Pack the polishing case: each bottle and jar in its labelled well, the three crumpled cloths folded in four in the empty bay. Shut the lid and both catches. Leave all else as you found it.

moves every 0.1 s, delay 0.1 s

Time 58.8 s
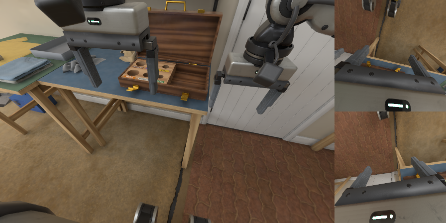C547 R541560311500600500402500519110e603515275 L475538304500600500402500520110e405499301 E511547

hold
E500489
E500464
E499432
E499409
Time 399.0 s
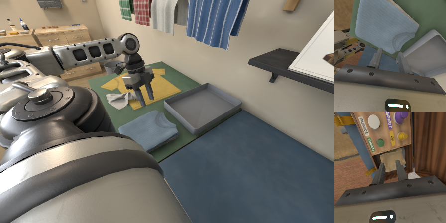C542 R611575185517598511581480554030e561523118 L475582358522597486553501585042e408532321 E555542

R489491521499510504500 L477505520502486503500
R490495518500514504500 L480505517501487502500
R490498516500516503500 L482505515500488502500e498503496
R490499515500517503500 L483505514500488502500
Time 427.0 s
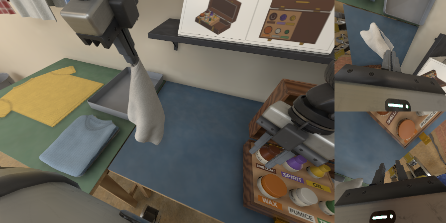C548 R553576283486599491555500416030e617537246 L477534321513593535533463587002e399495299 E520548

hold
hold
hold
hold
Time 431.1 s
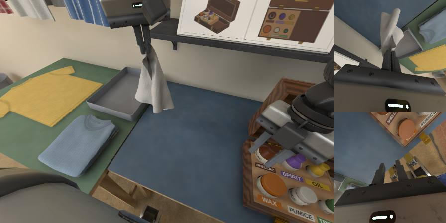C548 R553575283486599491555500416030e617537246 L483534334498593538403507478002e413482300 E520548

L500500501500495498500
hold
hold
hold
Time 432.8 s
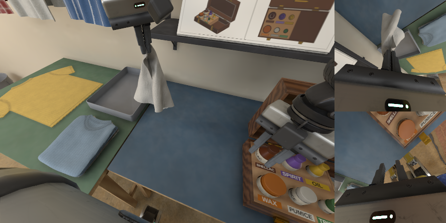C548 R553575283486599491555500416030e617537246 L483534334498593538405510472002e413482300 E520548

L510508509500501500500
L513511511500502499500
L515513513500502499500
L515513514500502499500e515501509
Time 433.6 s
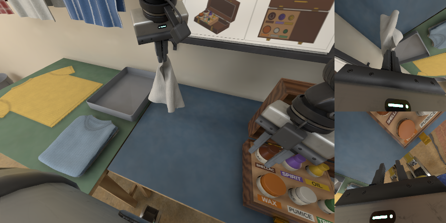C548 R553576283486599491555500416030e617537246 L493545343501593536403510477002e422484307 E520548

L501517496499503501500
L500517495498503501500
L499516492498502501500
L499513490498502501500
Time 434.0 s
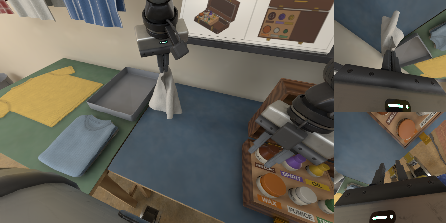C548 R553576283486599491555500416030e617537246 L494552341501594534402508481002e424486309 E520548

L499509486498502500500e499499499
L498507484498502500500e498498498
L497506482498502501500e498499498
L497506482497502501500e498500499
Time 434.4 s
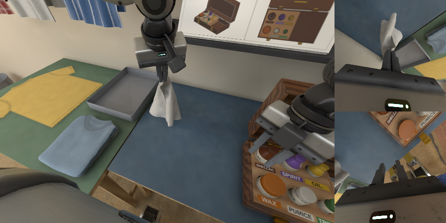C548 R553576283486599491555500416030e617537246 L493557335501595532402507484002e423487309 E520548

L498506483497501501500e498500499
L498506483498501500500e499499499
L498506482498501500500
L497505483498501500500
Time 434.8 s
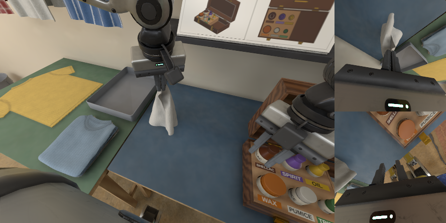C548 R553576283486599491555500416030e617537246 L492559327501596529401505486002e422486309 E520548

L497505484497501501500
L498504484
L498504485498500500500
L498504486
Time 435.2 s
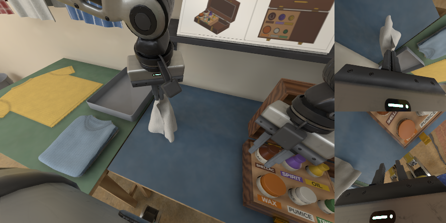C548 R553576283486599491555500416030e617537246 L491561319500597526401504487002e422486309 E520548

L499503489499500500500
L500501493499500500500
hold
hold
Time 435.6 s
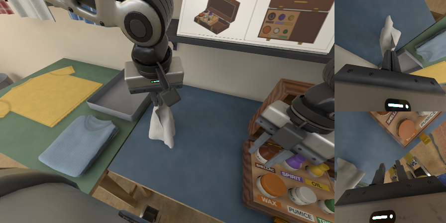C548 R553576283486599491555500416030e617537246 L490562315501597524401504486002e422486309 E520548

hold
hold
hold
hold
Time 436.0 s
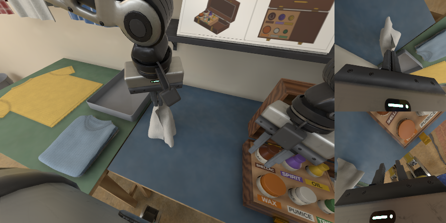C548 R553576283486599491555500416030e617537246 L490562315501597524401504486002e422486309 E520548

hold
hold
hold
hold
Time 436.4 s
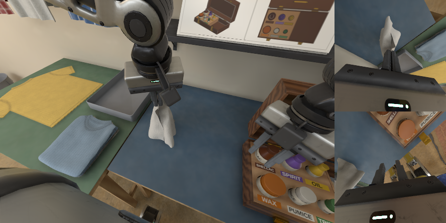C548 R553576283486599491555500416030e617537246 L490562315501597524401504486002e422486309 E520548

hold
hold
hold
hold
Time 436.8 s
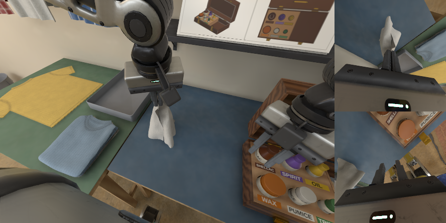C548 R553576283486599491555500416030e617537246 L490562315501597524401504486002e422486309 E520548

hold
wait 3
R499501501501499500500
R498501502502497499503 L500500500500499500500
R497502504503494498500 L499500500500498500500
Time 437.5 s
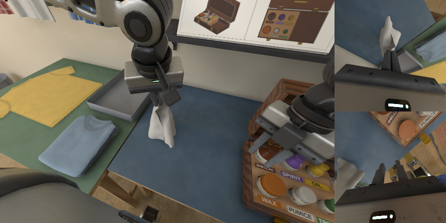C548 R552576283486599491555501417030e617537246 L490562315501597524401504486002e422486309 E520548

R496504506505492496500 L499500500500497500500
R495505507506490495500 L499500501500497499500
R494505508507488495500 L500500501499497499500
R493504509508487495500 L499500500499496499500
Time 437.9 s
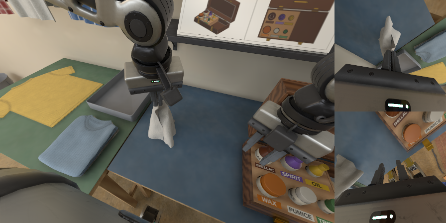C548 R551577285492600496565503424033e615537250 L490562316500597524402505483002e422486309 E520548

R493505509508487495504 L499500500500496500500
R493505509508487495500 L499500500500496500500
R493505509508488495500 L500500501499497499500
R493504509508488494500 L500500501499497499500
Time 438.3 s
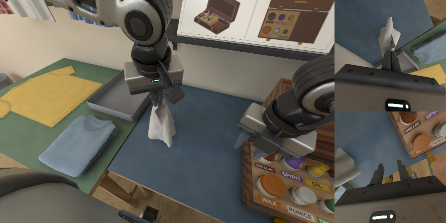C548 R548580289499600508579505439037e612538255 L490562316500597523403505477002e422486309 E520548

R493504509508487494504 L499500501500496500500
R493505509508487495500 L499500500500496500500
R493504509508488495500 L500500500499496499500
R493504509508488495500 L500500501499496499500
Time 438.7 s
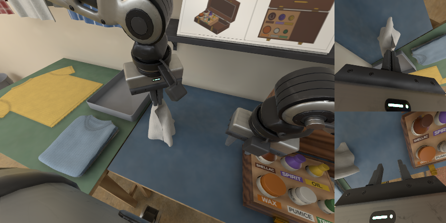C548 R545582293505598520590505456041e609538259 L489562316499597522404506472002e422486309 E520548

R492504509508487495503 L499500501500496499500
R492505508508487496500 L499500500500496500500e501497497
R492505508508487497500 L499500500499496500500e501497498
R492506507508487498500 L500500501499495499500
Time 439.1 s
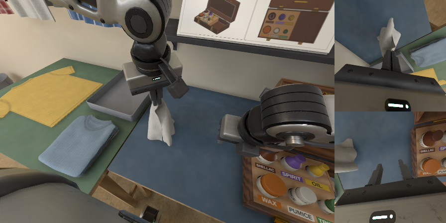C548 R541583297507594533597502474044e607539261 L489562316499598521406506466002e422486308 E520548

R491506506508487499500 L499500501500495499500
R490507505508487501500 L499500501500495499500
R490507504507487502500 L499499501499495499500
R491507504507486501500 L500499501499494499500
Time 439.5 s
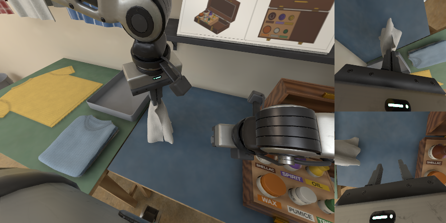C548 R537586300500589545600503494044e608541260 L489562317499598521409507459002e421485308 E520548

R491507505508486501500 L499500500500494499500
R491507505508486502500 L499500500500495500500
R491507504507486502500 L499500501499495500500
R490506503507487501500e505503492 L499500501499494499500
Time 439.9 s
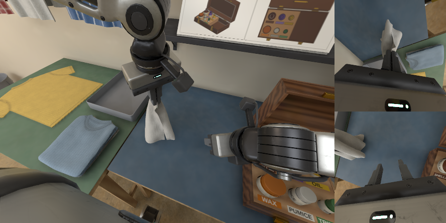C548 R533589302488584554599504516044e610544256 L489562317498598520413508452002e421485308 E520548

R490506504508487501500e505502492 L499500500499494499500
R489506504508486502500 L499500500500495499500
R490507503508486502500 L500500501500495499500
R489507502508487502500 L499500501499494499500
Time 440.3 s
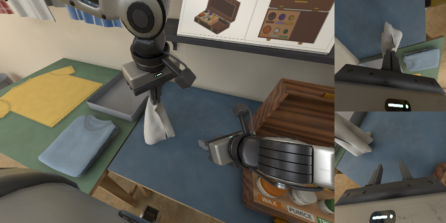C548 R529592304474577559593503536044e612546252 L488562317498598518417508445002e421485308 E520548

R487506501509489503500 L499500501499493499500
R484506498510490505500 L499499501499492499500
R481505496510491506500e498529483 L499499501499491499500
R482503495508493506500e492547472 L498500501499493499500
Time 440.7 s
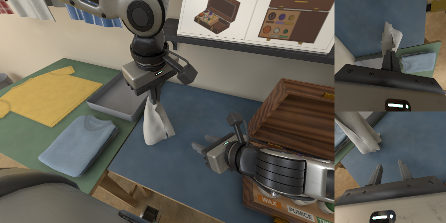C548 R523595304460567563585501553044e613551248 L488562317498599517424509436002e421486308 E520548

R488502496506496505500e487556461 L499500500500495499500
R492502497506497504500e482552458 L499499500500495500500
R492502497506498504500e478545460 L499500500500495500500
R489503497507497505500e472542458 L499500501499494499500
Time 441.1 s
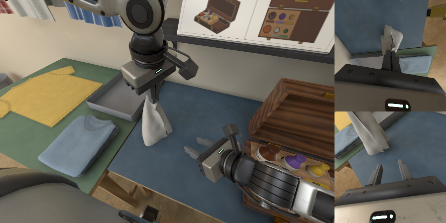C548 R517596302450556566580501560044e608572233 L487561318497599516430509429002e420485307 E520548

R484504496509496506500e465540454 L499500501499492499500
R484505497510497507500e465532458 L498500501499490499500
R487504499509499507500e471522467 L498500501499490498500
R490502500507500505500e477515477 L499500501499492498500
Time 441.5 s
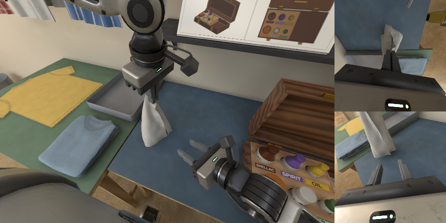C548 R511597301442543569577501564044e595588215 L487562318497599514439509421002e420485307 E520548

R494500501505501503500e483510485 L499500501499494499500
R497501502502501502500e490505492
Re496502497
hold
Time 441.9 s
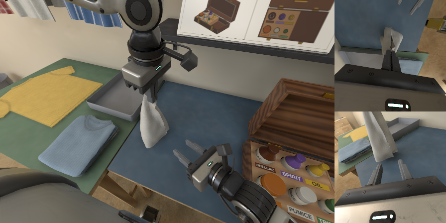C548 R508598301441535573578500563044e587593208 L486562318497599512447509416002e419485307 E520548

hold
L500499500500499500500
hold
hold
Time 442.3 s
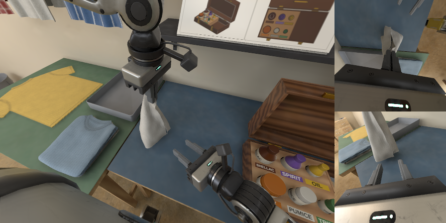C548 R508598301441535573578501563044e587593208 L486562318497599512447509416002e419485307 E520548

hold
hold
hold
hold
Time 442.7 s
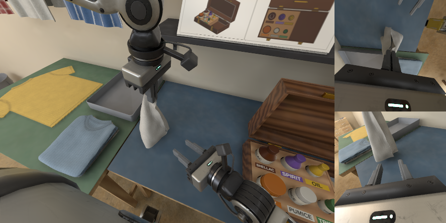C548 R508598301441535573578501563044e587593208 L486562318497599512447509416002e419485307 E520548

hold
hold
hold
hold
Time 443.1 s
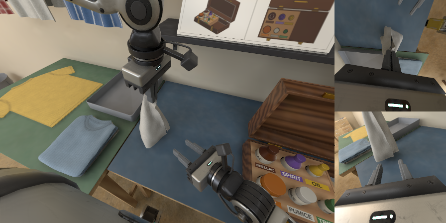C548 R508598301441535573578501563044e587593208 L486562318497599512447509416002e419485307 E520548

hold
R500500501501500500500 L500500500500499500500
R499500503501500501497e495503499 L500500500500497500500
R498501506501500501500e491505500 L500500500500494499500
R497502509502501501500e490506502 L500500500500492499500
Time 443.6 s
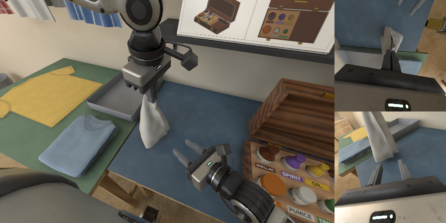C548 R508598302441534573578501563041e586593208 L486562318497599512449509415002e419485307 E520548

R497502511502501501500e490505504 L500499500500490499500
R496502513502500501495e489505505 L500499500500489499500
R496502513502500502500e489505506 L500500499500489498500
R496503513502501502497e490505506 L500500499500488498500
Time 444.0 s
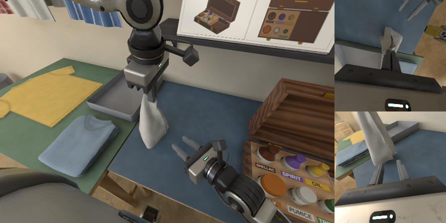C548 R506599307441531574578500562036e581596209 L486561318497599512462510408002e420484306 E520548

R497502513503501501500e490505506 L500499500500488499500
R497502513503500501500e490504506 L500499501500489499500e503494497
R497502512502500502500 L500500500500490499500
R497501510501501502497 L500499500500491499500
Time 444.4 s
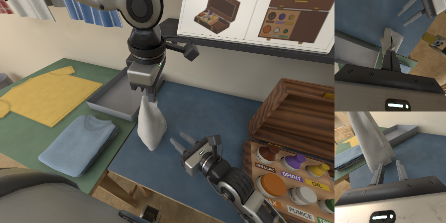C548 R504600312440526576578499562033e577598212 L486561318497599511479511403002e420483305 E520548

R497502507501501501500e491504502 L500500500500494499500e503493495
R498501504e492503500 L500500500500496499500e505489492
Re496502499 Le504492494
R501500501
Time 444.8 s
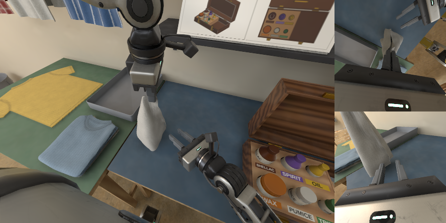C548 R503601316441524577579500561030e574599213 L486561318498599511489511401002e421480303 E520548

L500500500
hold
hold
hold
R498501502e495501501
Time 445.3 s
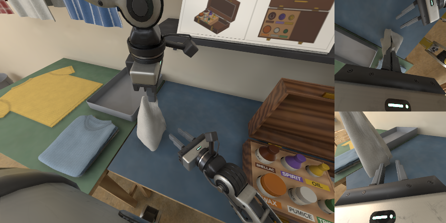C548 R503601316441524577579500561030e574599213 L486561318498599511489511401002e422479302 E520548

R495501505e490503502
R493502509e486504505
R492503511e486504508
R491503512
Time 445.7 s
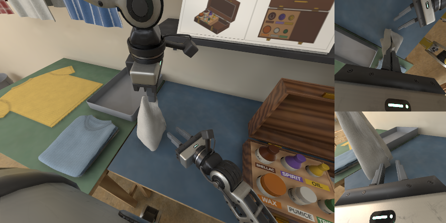C548 R501601319441524577579500561030e570600214 L486561318498599511489511401002e422479303 E520548

R491503512
R491503512
R491503512
R491503512
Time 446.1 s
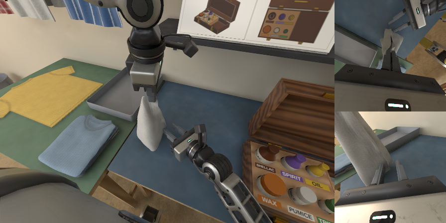C548 R497603324441524577579500561030e565601219 L486561318498599511489511401002e422479302 E520548

R491503511
R493502509
R495502507
hold
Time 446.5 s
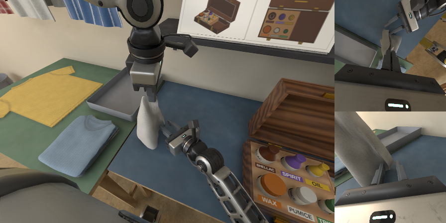C548 R494604329441524577579500561030e562601224 L486561318498599511489511401002e422479302 E520548

hold
hold
hold
hold
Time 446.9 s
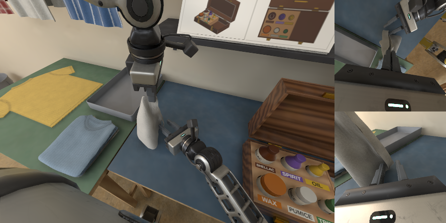C548 R493604329441524577579500561030e561601225 L486561318498599511489511401002e422479302 E520548

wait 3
R500500501
R499500502
R499500503500500500495
R498501504
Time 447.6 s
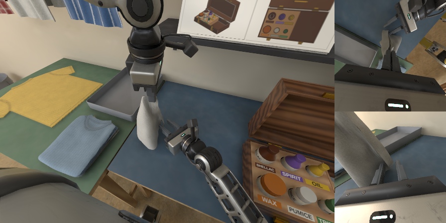C548 R493604330441524577579500561030e561601225 L486561318498599511489511401002e422479302 E520548

R497501505500500500497
R496501506
R496501506
R498501505
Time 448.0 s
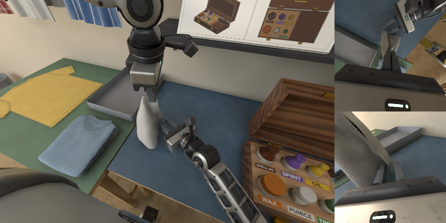C548 R492604332441524577579500561022e560601227 L486561318498599511489511401002e422479302 E520548

R499501503
hold
hold
hold
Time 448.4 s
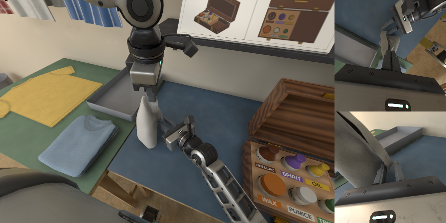C548 R491605333441524577579500561022e559601229 L486561318498599511489511401002e422479302 E520548

R500500500500500500490
hold
hold
hold
R500500500500500500488
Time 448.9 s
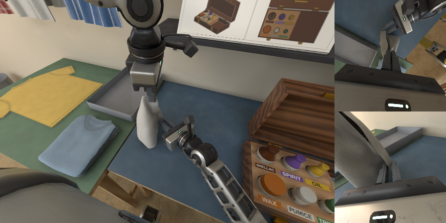C548 R491605333441524577579500561012e559601229 L486561318498599511489511401002e422479302 E520548

hold
hold
hold
hold
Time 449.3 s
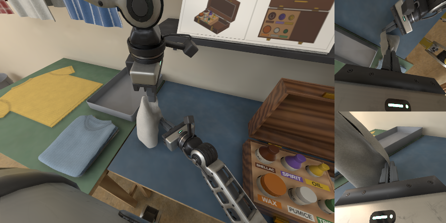C548 R491605333441524577579500561002e559601229 L486561318498599511489511401002e422479302 E520548

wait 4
R501498500500499500500 L499499500500502501500
R502496498 L499497500501505501500
R505493496500498499500 L499494501501510501500
R507491495499497499500 L497493501500514501500
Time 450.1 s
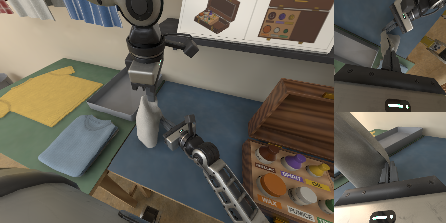C548 R492603332440524576578500562002e560601229 L486560318497599512483512402002e421479302 E520548

R507489495499497499500 L497492501500517502500
R508488494498497499500 L497492501500518502500
R508487494499497499500 L497491501500518502500
R508488494499497498500 L497491501500518502500
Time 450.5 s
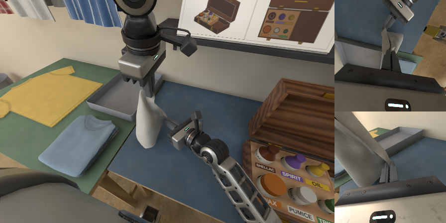C548 R495598330437527573575500566002e566600230 L485556319498599513459511410002e418481302 E520548

R508488494499497498500 L497491500500518502500
R508488494498496499500 L497492500501518502500
R508488494498496499500 L496492501501517502500
R508488493498496498500 L496492501500517502500e494501497
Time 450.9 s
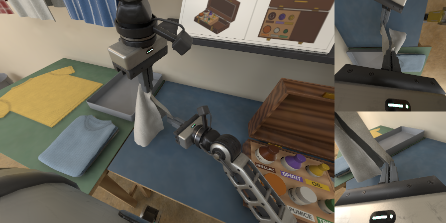C548 R499593327434530569572500569002e572598231 L483553319499599514435510424002e415482302 E520548

R507488493498496497500 L496494501500518502500
R507488493498496497500 L496495500500518503500
R507488493497496497500 L496496500500518503500
R507487492497496496500 L496497501501518502500
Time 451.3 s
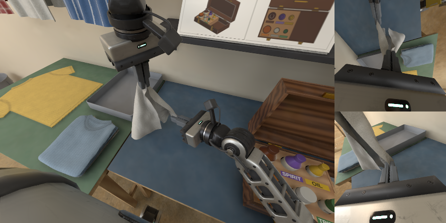C548 R502588324431535564568499573002e578595233 L482550319499599514417507445002e412484301 E520548

R507487492497495496500 L495497501501518502500
R507488493497495496500 L495496500500518502500
R506488492497495496500 L496496500500518502500
R506488492496496496500 L495497500500518502500e494502497
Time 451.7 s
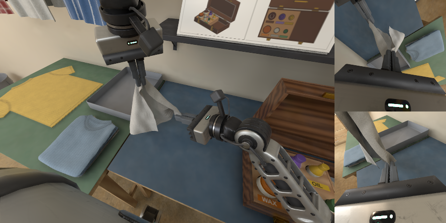C548 R505582321430542557563499578002e583591237 L479548319500599515405505469002e409486301 E520548

R507487492496496496500 L495497500501517502500e494502497
R507487492497495496500 L496496500501517502500
R507488493497495496500 L496496501500517503500
R506489494497496497500 L496497501500516502500
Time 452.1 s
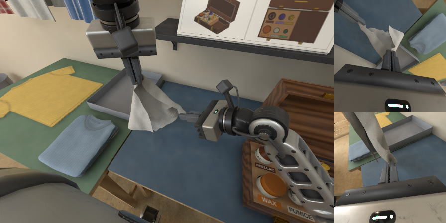C548 R508577317429549550557499582002e588587242 L478547319501599516400502496002e406488301 E520548

R504492495498497498500 L497498500500512501500
R503495497499498498500 L498498500500507501500
R502497499 L499499500500504501500
hold
